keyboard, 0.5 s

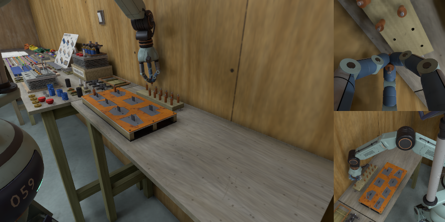R -76 243 881, 9 99 8, -92 5 40, 3, tips 0 -8 146, 8 4 146, -10 6 146. Base. Camera 289, -1 42 91, 100 2 0

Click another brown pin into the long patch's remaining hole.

> a92 r26 s56 k1 e7 j3 z27 thumb 0 5 -5 index -6 -2 -8 middle 6 -4 -8
